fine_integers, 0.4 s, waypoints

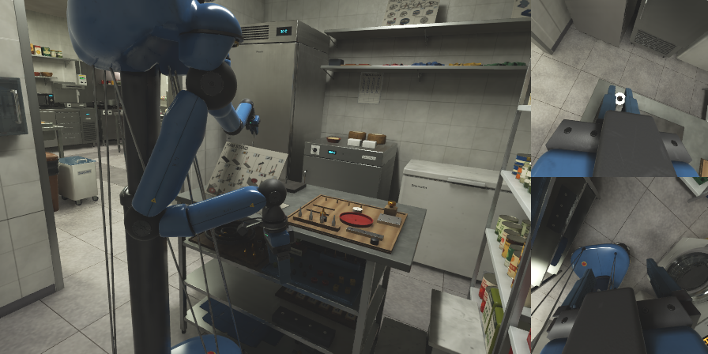R 268 -215 918, 15 0 -99, 8 -100 1, 94. L 357 944 1154, 33 58 -74, 87 -49 1, 16. Base. Camera 74 -943 1383, 18 95 -26, 98 -18 5
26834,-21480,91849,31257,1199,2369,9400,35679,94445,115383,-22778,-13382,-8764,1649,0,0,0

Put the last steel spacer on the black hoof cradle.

26864,-21527,91831,31258,1198,2362,9400,35137,95128,114322,-22640,-13369,-8687,4,-14,3,0
